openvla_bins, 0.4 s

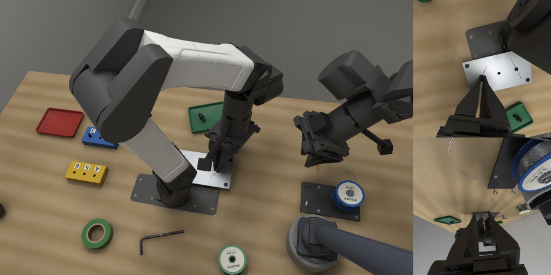R 211 43 643, -55 50 67, 12 84 -53, 26. L 25 67 693, -6 67 74, -81 -47 35, 6. Camera 662, -8 -52 -85

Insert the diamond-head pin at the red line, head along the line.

128 128 128 128 128 128 87 128 128 128 127 117 107 0
